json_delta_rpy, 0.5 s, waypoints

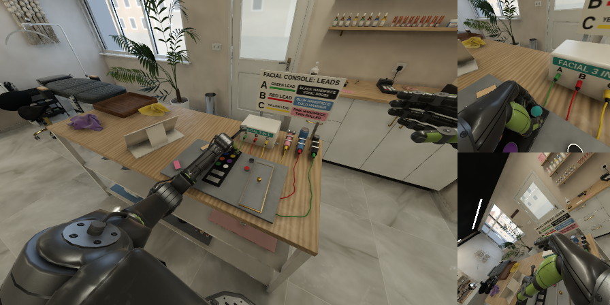R 430 -95 461, -2 99 -10, 99 3 10, 96, tips 15 -12 123, 21 106 124, 4 106 125, -13 107 122, -28 104 102. L 669 330 46, 44 -29 -85, -56 -83 -1, 12, tips 15 -28 124, 16 -65 125, 7 -45 62, -10 -42 56, -22 -42 51. Base. Camera 97 43 570, 66 38 -65, 50 -87 0

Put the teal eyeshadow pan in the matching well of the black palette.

{"right": {"position": {"x": 0.1, "y": 0.0, "z": 0.0}}, "left": {"position": {"x": -0.2, "y": 1.8, "z": -3.2}, "grip": 0.00, "thumb": {"thumb_x": 0.9, "thumb_y": -11.6, "thumb_z": -2.9}, "index": {"index_x": 1.7, "index_y": 10.8, "index_z": -2.9}, "middle": {"middle_x": 0.0, "middle_y": 0.0, "middle_z": -0.1}, "ring": {"ring_x": -0.2, "ring_y": -0.2, "ring_z": -0.1}, "little": {"little_x": 0.4, "little_y": 0.0, "little_z": -0.2}}, "base": {"forward": -0.1, "left": -0.1, "turn_left": 0.0}}
